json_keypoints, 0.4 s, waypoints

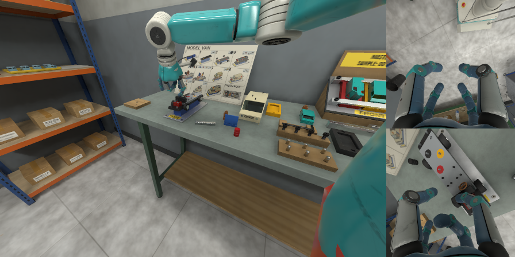R 596 -344 96, 27 -31 -91, -31 87 -39, 10, tips 0 -40 123, 22 0 124, 0 -17 79, -63 0 123. L 354 279 239, 0 0 -100, -78 -62 0, 44, tips 0 29 123, 29 0 123, 0 -28 123, -29 0 123. Base. Head -41 32. Camera 145 -58 250, 64 -55 -53, -65 -76 0
{"right": {"points": [562.9, -307.1, 205.6, 600.4, -357.1, 102.1, 591.1, -331.4, 90.6], "thumb": [0.0, -40.0, 123.1], "index": [21.5, 0.0, 124.2], "middle": [0.0, -16.9, 78.9], "ring": [-63.1, 0.0, 123.3]}, "left": {"points": [353.9, 278.9, 358.9, 329.2, 259.4, 238.8, 379.0, 299.2, 239.0], "thumb": [0.0, 28.8, 123.1], "index": [28.8, 0.0, 123.0], "middle": [0.0, -28.4, 123.0], "ring": [-28.7, 0.0, 123.2]}, "base": [0.0, 0.0, 0.000], "head": [-0.707, 0.557]}

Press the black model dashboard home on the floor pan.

{"right": {"points": [562.3, -308.5, 215.1, 599.7, -358.2, 111.4, 590.2, -332.0, 99.8], "thumb": [0.0, -39.1, 123.1], "index": [17.9, 0.0, 123.6], "middle": [0.0, -17.0, 79.3], "ring": [-62.8, 0.0, 123.4]}, "left": {"points": [352.9, 279.0, 359.6, 328.0, 259.2, 239.5, 378.5, 299.6, 239.8], "thumb": [0.0, 28.9, 123.1], "index": [29.2, 0.0, 123.4], "middle": [0.0, -29.4, 123.5], "ring": [-29.2, 0.0, 123.4]}, "base": [0.7, 0.0, 0.000]}
